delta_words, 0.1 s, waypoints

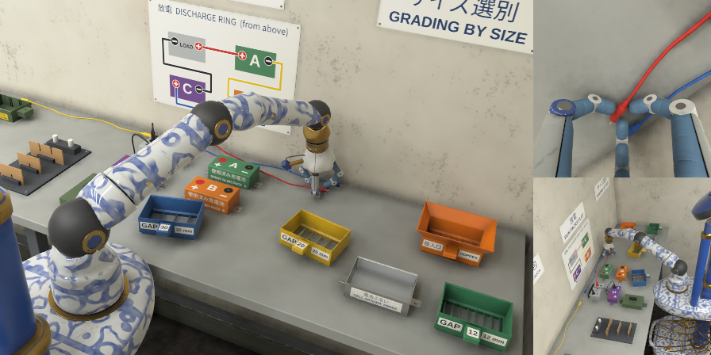R 201 837 1259, 16 98 13, 25 -17 95, 23, tips 0 -19 133, 17 10 133, -17 10 132. Base. Camera 1690, 3 54 84, 100 -6 0

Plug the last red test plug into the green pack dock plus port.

R left 1 down 2 away 1 tipaway 1 ccw 1 close 10t500504500i496497500m504498500 B500499500
